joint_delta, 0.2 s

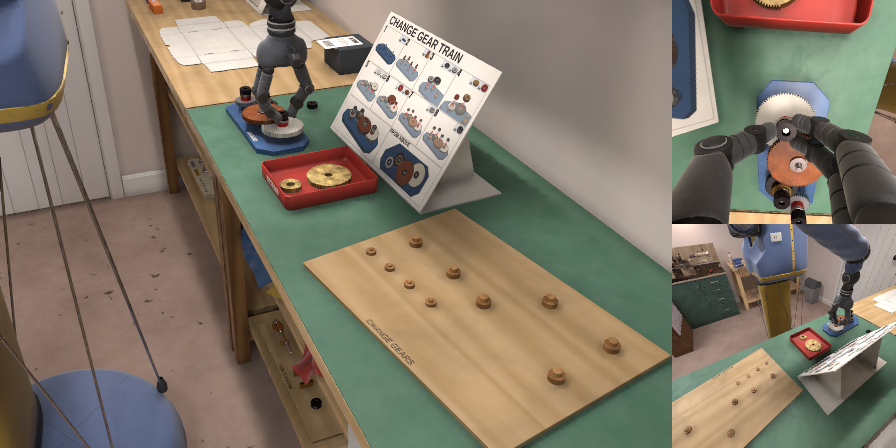R joints 99 3 -117 107 -62 1 5, 596 147 938, -1 1 -100, -99 -13 1, 17, tips 0 -20 176, 15 19 177, -15 19 178. Torso joints 819. Base. Camera 317 -1288 1571, 23 81 -54, 96 -27 1

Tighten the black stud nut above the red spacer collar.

R479508526497466488728485t500510496i500494498m500492497 B500500500
